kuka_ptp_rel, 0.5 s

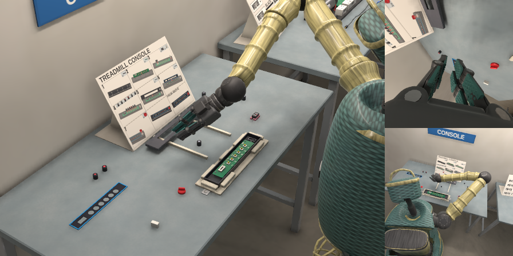R joints 127 44 51 133 42 39 -123, 684 -43 143, 66 43 -61, -72 59 -36, 20. Torso joints 567. Base. Camera 136 1309 1171, 29 -77 -57, -94 -35 0

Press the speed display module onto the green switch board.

PTP_REL {A1 11.37, A2 -1.95, A3 -16.57, A4 -0.75, A5 -25.24, A6 -22.84, A7 18.75}
SET_torso({t1 0.9})
